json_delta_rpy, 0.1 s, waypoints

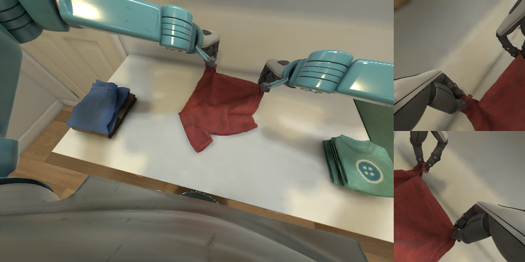R 590 -141 110, 23 4 -97, 96 17 23, 0, tips 16 40 125, 21 51 126, 4 48 126. L 625 57 150, 28 -10 -95, -90 33 -30, 0, tips 16 -38 125, 22 -51 126, 8 -49 126. Base. Head 12 62. Camera 179 14 452, 46 10 -88, 21 -98 0

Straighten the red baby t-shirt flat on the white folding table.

{"right": {"position": {"x": 17.5, "y": -20.4, "z": -18.7}, "rotation": {"roll": 0.1, "pitch": -0.5, "yaw": -0.1}, "thumb": {"thumb_x": 3.8, "thumb_y": 36.1, "thumb_z": -18.6}, "index": {"index_x": -2.7, "index_y": -22.2, "index_z": -11.7}, "middle": {"middle_x": 2.0, "middle_y": -12.1, "middle_z": -7.0}}, "left": {"position": {"x": 16.6, "y": -22.4, "z": -22.8}, "rotation": {"roll": -0.7, "pitch": -1.6, "yaw": -0.1}, "grip": 0.01, "thumb": {"thumb_x": 3.8, "thumb_y": -36.3, "thumb_z": -18.0}, "index": {"index_x": -3.9, "index_y": 23.7, "index_z": -12.0}, "middle": {"middle_x": -3.4, "middle_y": 10.9, "middle_z": -6.6}}, "base": {"forward": 0.1, "left": 0.4, "turn_left": 0.0}, "head": {"pan": -0.3, "tilt": -0.5}}
